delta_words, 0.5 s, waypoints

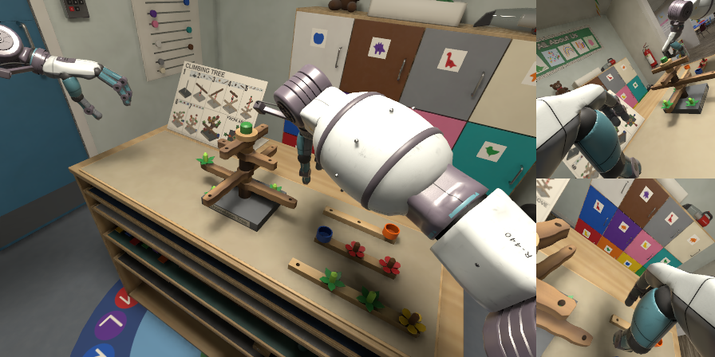R 141 386 569, 8 100 -5, 57 -1 82, 32, tips 21 22 153, 21 94 155, 9 54 93. L -439 329 761, 40 91 14, -86 42 -30, 74, tips 22 -11 153, 34 -105 155, 9 -105 155. Base. Camera 572, 4 59 80, 100 -7 0

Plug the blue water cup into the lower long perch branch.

R right 42 down 96 near 83 tipaway 2 cw 1 tipleft 5 open 1t500500500i500500500m500500500 L right 0 tipaway 0t500500500i500500500m500500500 B500500500
